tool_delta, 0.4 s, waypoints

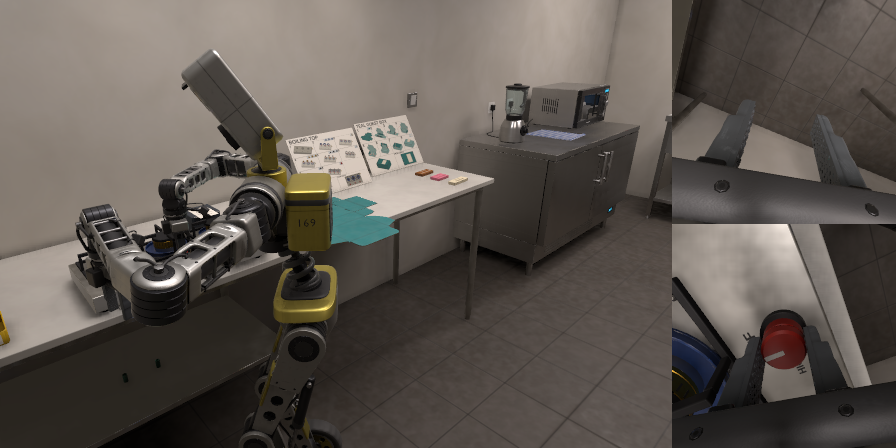R -497 611 1303, 0 100 0, 47 0 -88, 35. L -488 540 870, 0 100 0, 81 0 -59, 50. Base. Camera 702, -1 37 93, 100 3 0

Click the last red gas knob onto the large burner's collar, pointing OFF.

R500500513500500500465 L500500500 B500500500
